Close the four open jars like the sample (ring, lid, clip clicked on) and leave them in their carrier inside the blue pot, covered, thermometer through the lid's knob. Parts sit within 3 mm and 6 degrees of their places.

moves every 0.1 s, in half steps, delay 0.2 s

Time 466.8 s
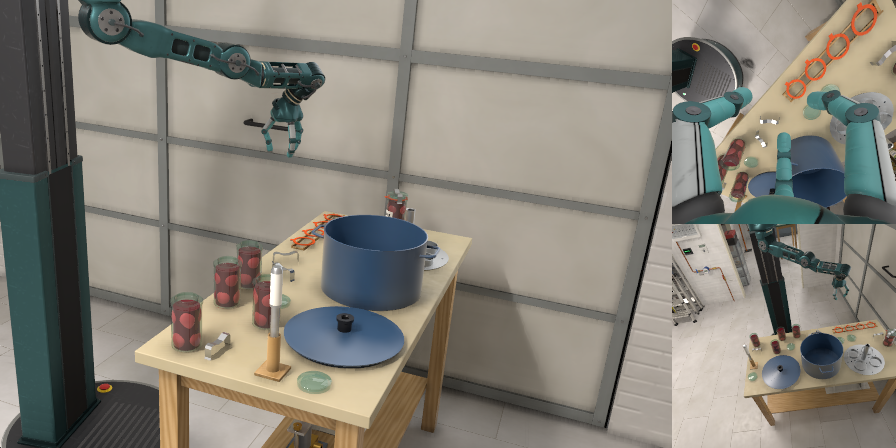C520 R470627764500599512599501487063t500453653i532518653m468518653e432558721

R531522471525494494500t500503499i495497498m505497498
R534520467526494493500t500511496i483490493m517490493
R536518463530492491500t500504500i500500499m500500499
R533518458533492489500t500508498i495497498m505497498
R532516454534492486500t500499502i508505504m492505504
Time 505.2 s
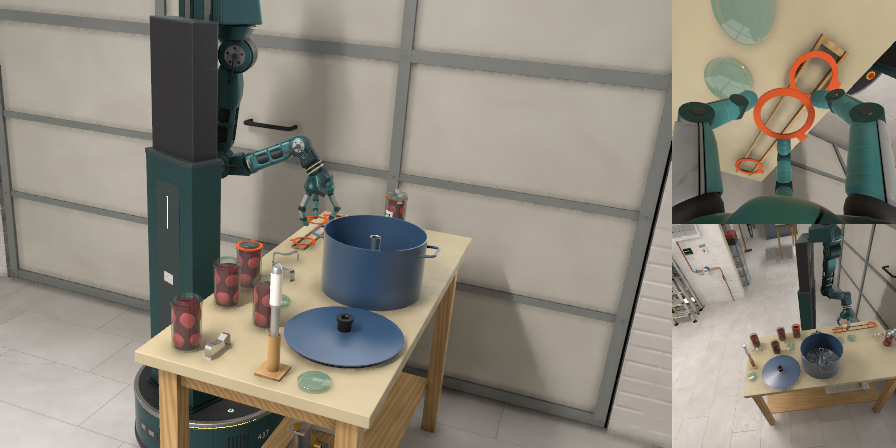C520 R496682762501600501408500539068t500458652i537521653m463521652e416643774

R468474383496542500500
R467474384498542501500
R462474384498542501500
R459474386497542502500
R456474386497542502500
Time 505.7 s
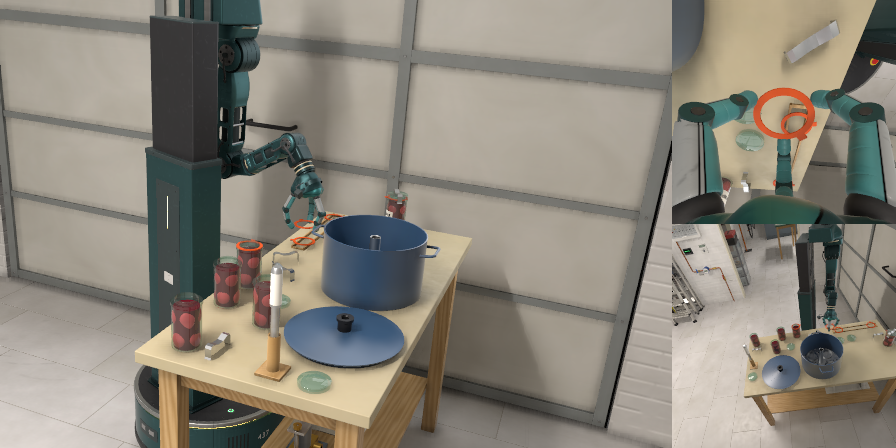C520 R488675730501600501430500572068t500458652i537521653m463521652e425644776

R454476387498544501500
R451476389498544501500
R448476388499542503500
R447476389499542503500
R443480392498542501500
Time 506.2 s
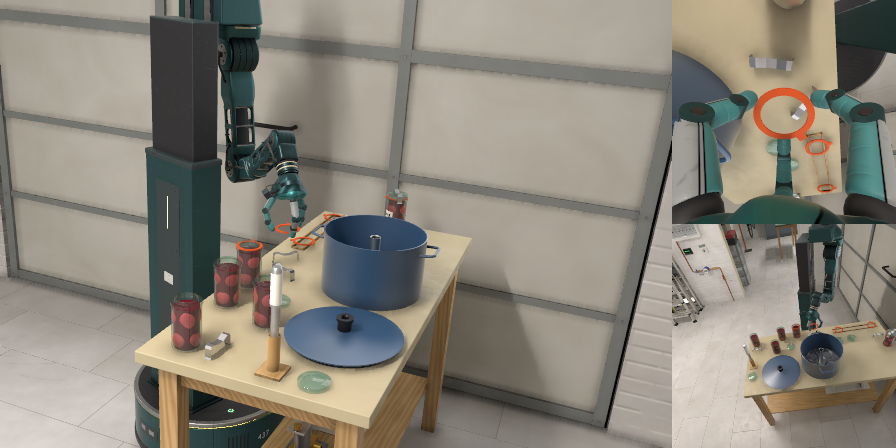C520 R475668699501600500465500594068t500458652i537521653m463521652e436644763

R441484393498542501500
R439490392498544501500
R435494394498544501500
R435496394498542501500
R437498398497540502500
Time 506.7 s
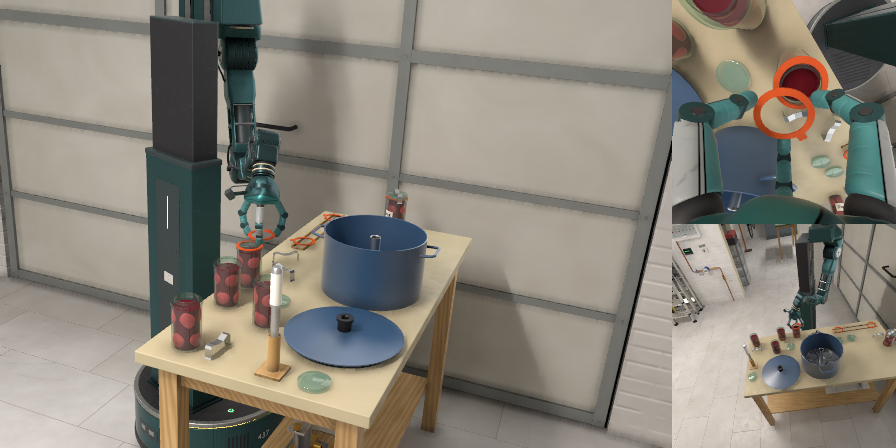C520 R461664672501600501500499600068t500458652i537521653m463521652e441638741

R447498416497534502500
R461498439498526501500
R480498468498514501500
hold
hold
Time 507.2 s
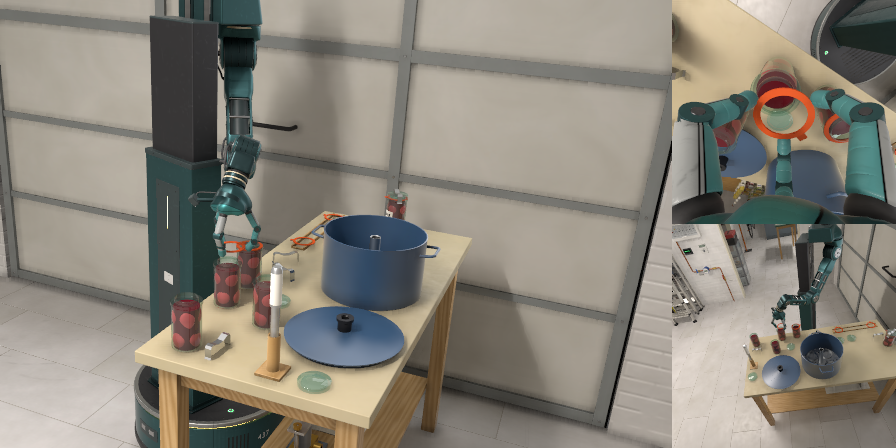C520 R445663647500600501536499593068t500458652i537521653m463521652e439628723

hold
R499508498
hold
R500504500
hold
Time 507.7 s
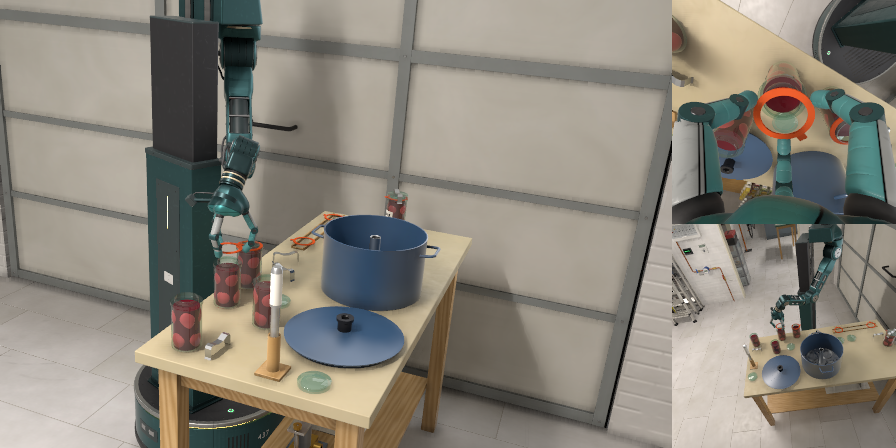C520 R443663644500600500539500592068t500458652i537521653m463521652e439627722

hold
hold
R499498498500510500500
R497496499500518500500
R497494499500522500500
R498494497500520500500
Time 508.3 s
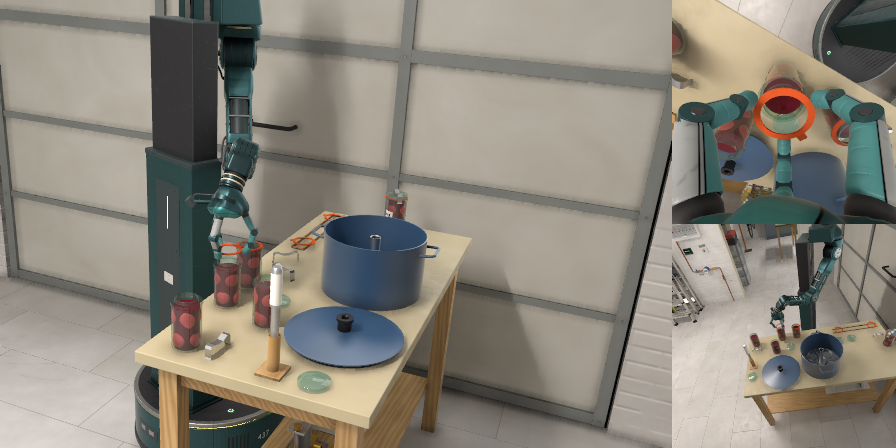C520 R443664644500600500540500592068t500458652i537521653m463521652e439627722

R499496498500512500500
R500498500
hold
hold
R500520500
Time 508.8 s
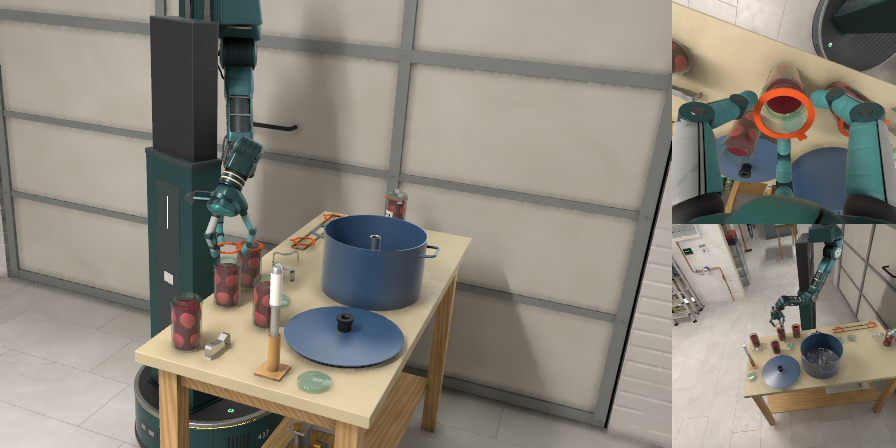C520 R443663644500600500554500584068t500458652i537521653m463521652e440626720

R501538502
R501538502
R500528500
R500514500
hold
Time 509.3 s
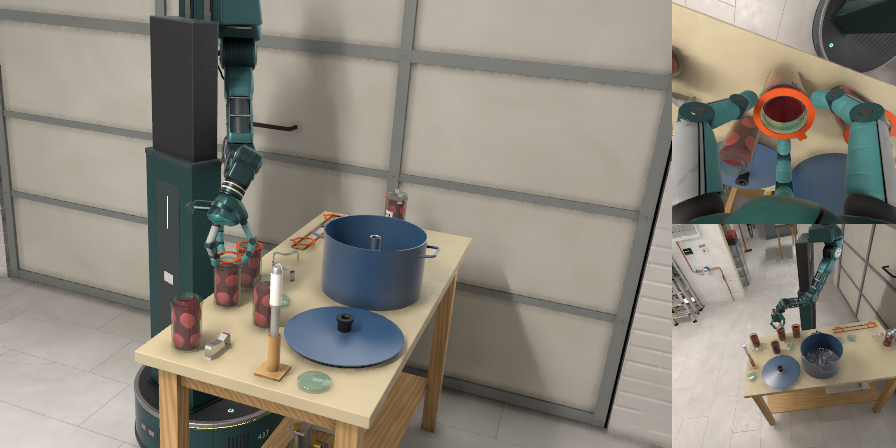C520 R443670644500600500554500584068t500458652i537521653m463521652e440627722

hold
R500502500m501500500
hold
R498502501t500499500i501501500m499501500
R498504501t500498500i502501500m498501500
Rt500497500i503502500m497501500
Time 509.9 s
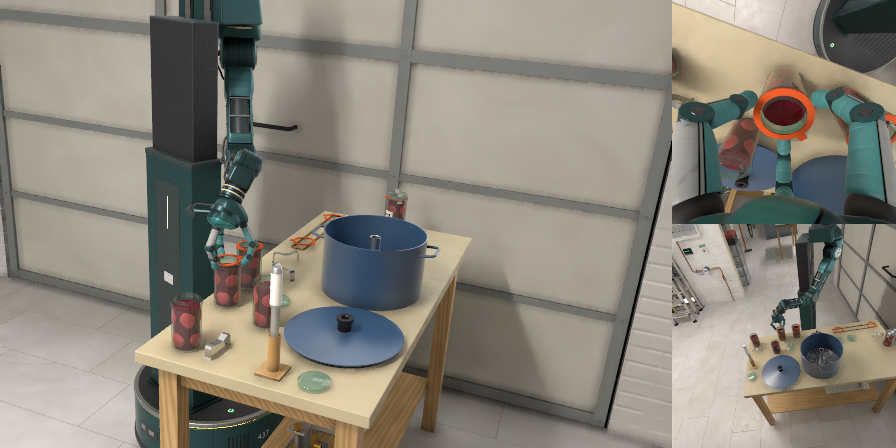C520 R443671644500600500554500584068t500458652i537521653m463521652e440627722

R501498502t500496500i503502500m497502500
R504476510500498500500t500495500i505503500m495503500
R509456525500496500500t500496500m497502500
R522464562500494500500t500497500
R535482596500490500500
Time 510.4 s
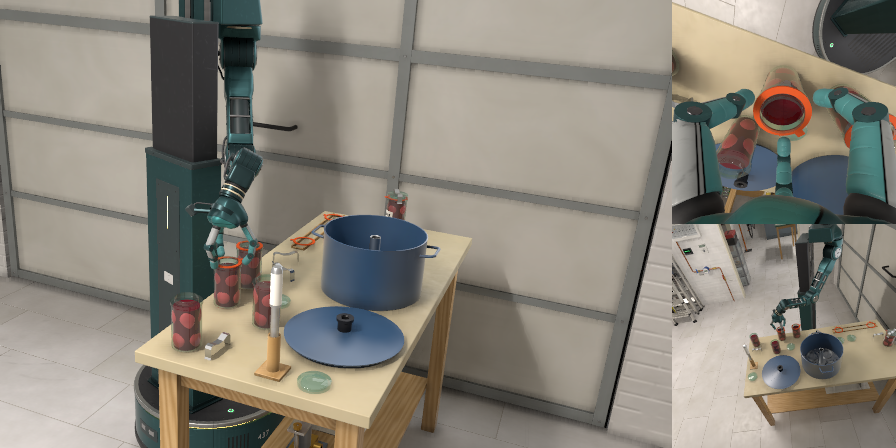C520 R443669645500600500553500585077t500454652i540523653m459523652e440628723

R542494615501488502500
R548498621503488501500
R553500621502488499500
R556504618502488499500
R563512614503486501500
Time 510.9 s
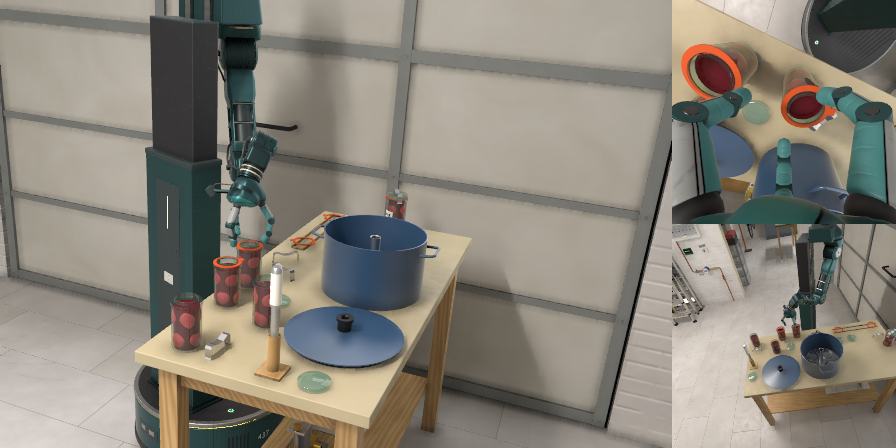C520 R453664670500600499545501589082t500451652i543525653m458524652e441637741

R568520611503486501500
R572530606502488499500
R576540601502488499500
R580544596503488501500
R584544591503488501500
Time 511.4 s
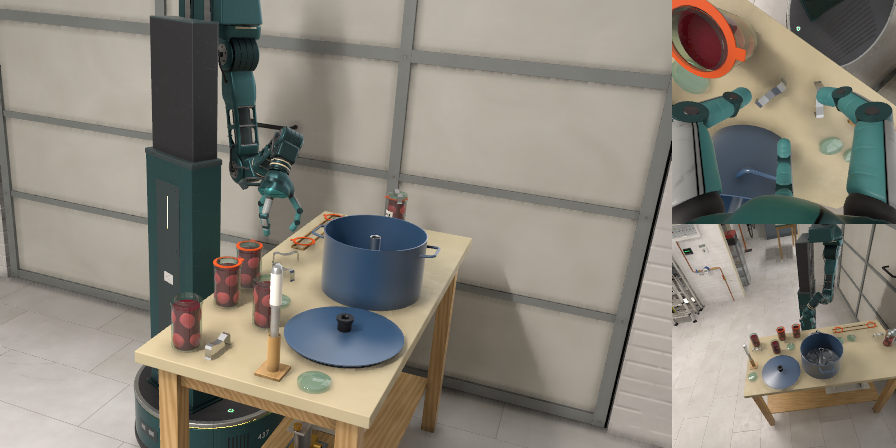C520 R470668701500600499534501594082t500451652i543525653m458524652e439643762

R591544587502488499500
R594546585503488498500
R596544581503488498500
R594542578501488497500
R582536566501490497500
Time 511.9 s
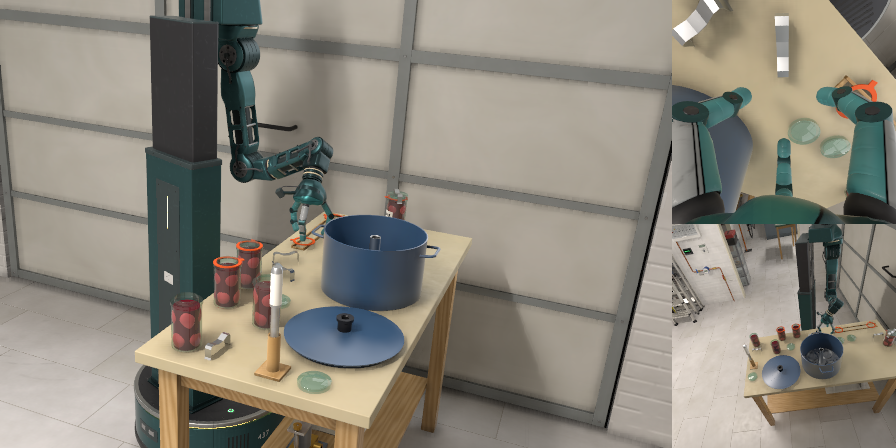C520 R493680726499600499523501597082t500451652i543525653m458524652e440644768

R564528549502492499500
R536514527
R513504509
hold
hold
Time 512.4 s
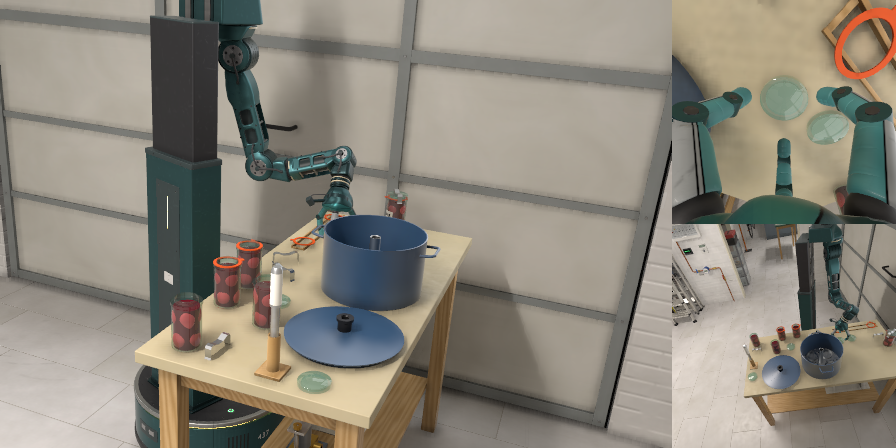C520 R512688741499600499515501599082t500451652i543525653m458524652e451642769

R500526500
R500552500502500499500
R498552501
R500538500
R500520500
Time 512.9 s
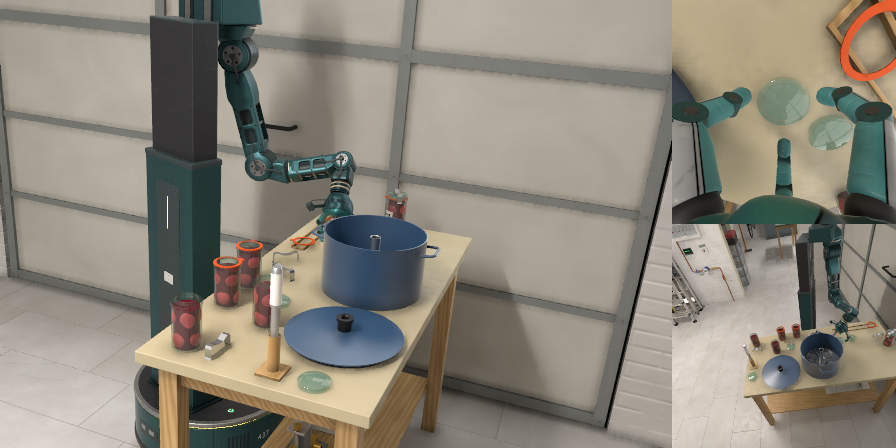C520 R512692741500600500515500599082t500451652i543525653m458524652e450642769

R500506500
hold
hold
R500502500499498498500t500506500i495497500m505497500
Rt500511500i490494500m510494500
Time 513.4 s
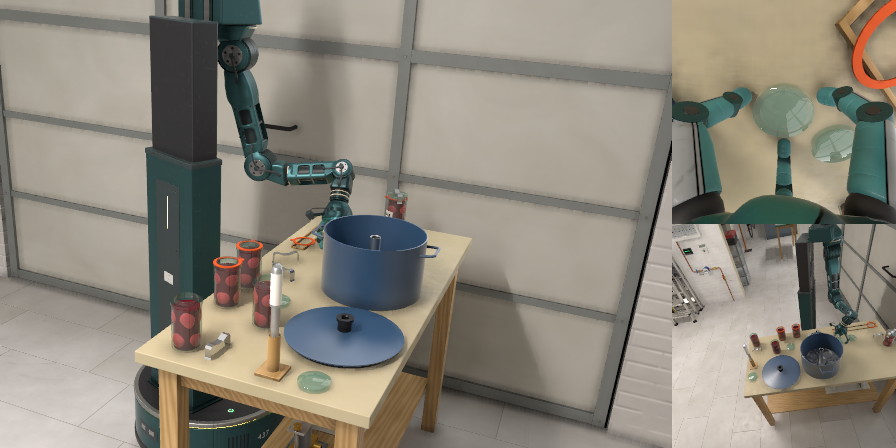C520 R512698741500600501515499599082t500451652i543525652m458524652e450642769

Rt500512500m510494500
Ri490494500m509495500
R500502500t500501500i499500500m501499500
R499498498t500504499i495497499m506497499
R492476495500502500500t500508498i490495498m510494497
R481452486500506500500t500510497i488493497m513493496
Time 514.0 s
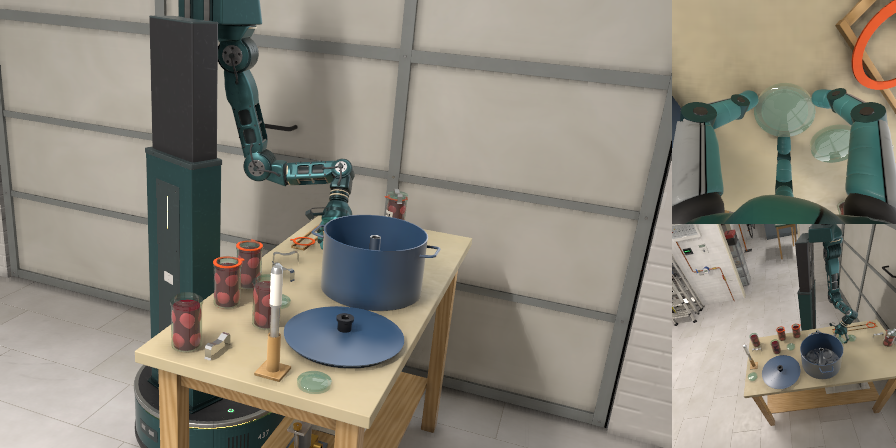C520 R512698741501600500514499599068t500458653i538522653m464521653e449642769

R456444464500512500500i489494498m512493497
R430446445500520500500t500509498
R418450434500524500500
R415454429498526501500
R418456426499526503500
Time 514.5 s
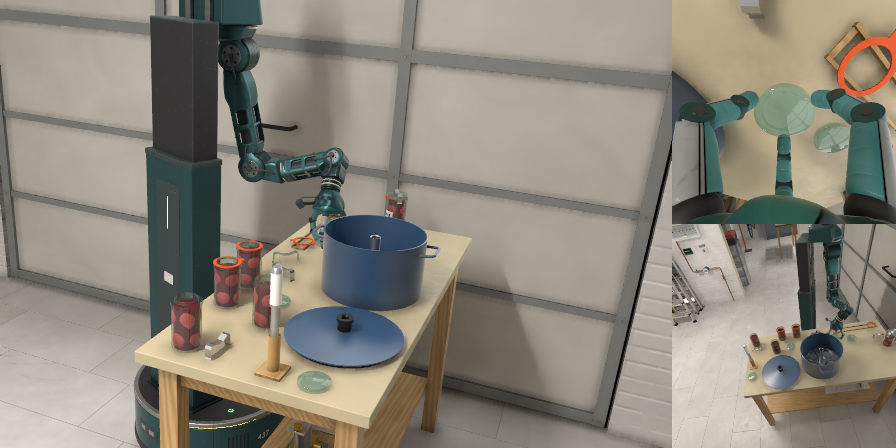C520 R503687734501600501523499597067t500459652i537521652m464521652e444643768

R419456424499526503500
R421456420498528501500
R424454418498528501500
R429454415499526503500
R433456410499526503500
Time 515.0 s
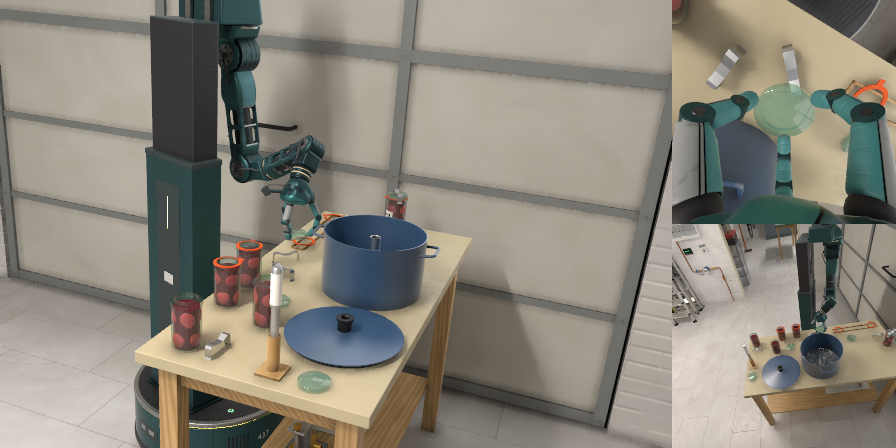C520 R482676715501600500544499590067t500459652i537521652m464521652e440643765

R437458405498528501500
R440460401498528501500
R442474397498528501500
R446488392498528501500
R451494389498528501500
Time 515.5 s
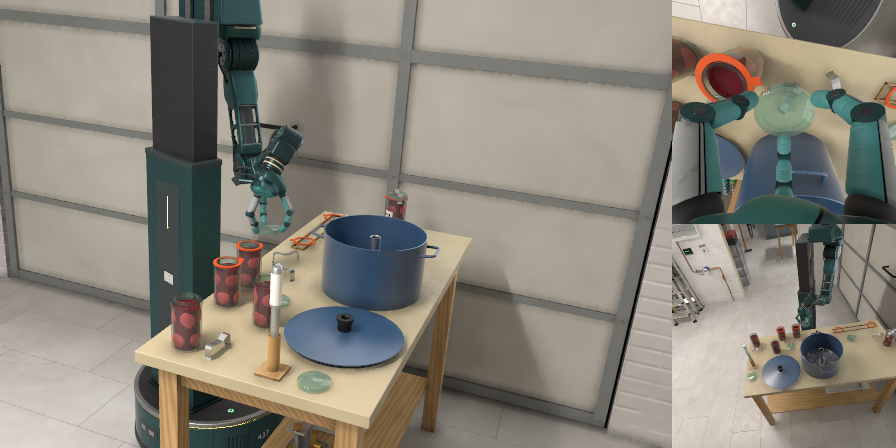C520 R462663688501600500568499573067t500459652i537521652m464521652e444640749

R454496387498528501500
R457496387498528501500
R462496391498528501500
R469498411498522501500
R479498437498516501500
